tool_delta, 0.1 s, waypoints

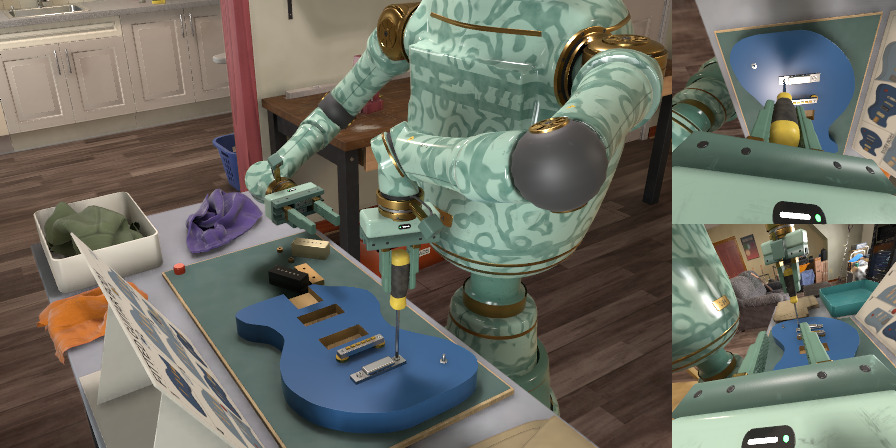R -43 527 1074, 58 7 -81, -81 0 -58, 44. L 79 524 853, -1 100 0, -98 0 -21, 28. Base. Camera 733, -1 44 90, 100 3 0

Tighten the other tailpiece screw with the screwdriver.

R500501500500500500500 L499500500500500500490 B500500500
